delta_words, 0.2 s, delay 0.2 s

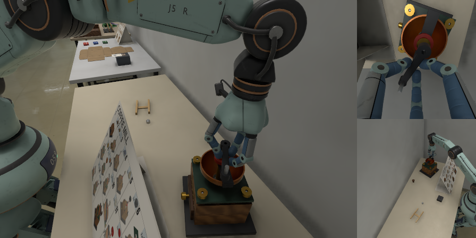R 107 293 281, -8 100 0, 98 8 -21, 15, tips 0 -18 147, 11 7 146, -13 8 146. Base. Camera 1303, 0 57 82, 100 1 0

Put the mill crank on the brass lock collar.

R down 17 tipaway 0 close 15t500507497i499494498m500496499
